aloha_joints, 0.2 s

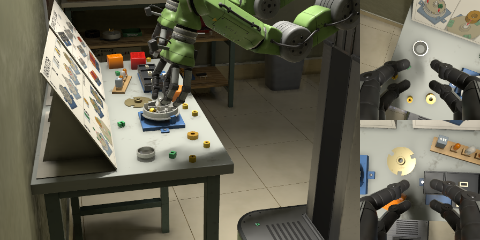R joints -11 -29 83 62 138 118 -123, 526 -118 142, 34 3 -94, 7 -100 0, 30, tips 18 -23 146, 18 23 147, -18 23 146, -18 -23 147. L joints 12 -5 58 70 131 129 -130, 571 311 151, 32 11 -94, 32 -95 0, 30, tips 18 23 147, 18 -23 147, -18 -23 147, -18 23 147. Torso joints 760. Base. Camera 743 1464 605, -16 -90 -40, -98 18 -1
[0.207, -0.092, 1.009, 1.221, 2.294, 2.248, -2.274, 0.24, 0.018, 0.023, 0.147, 0.018, -0.023, 0.147, -0.018, -0.023, 0.147, -0.018, 0.023, 0.147, -0.198, -0.511, 1.444, 1.089, 2.409, 2.056, -2.151, 0.24, 0.018, -0.023, 0.146, 0.018, 0.023, 0.147, -0.018, 0.023, 0.146, -0.018, -0.023, 0.147, 0.760, 0.000, 0.000, 0.000]

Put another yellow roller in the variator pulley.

[0.204, -0.093, 1.011, 1.222, 2.291, 2.249, -2.272, 0.24, 0.018, 0.023, 0.146, 0.018, -0.023, 0.147, -0.018, -0.023, 0.147, -0.018, 0.023, 0.147, -0.195, -0.511, 1.444, 1.088, 2.409, 2.057, -2.153, 0.24, 0.018, -0.023, 0.146, 0.018, 0.023, 0.147, -0.018, 0.023, 0.146, -0.018, -0.023, 0.147, 0.760, 0.000, -0.004, 0.001]
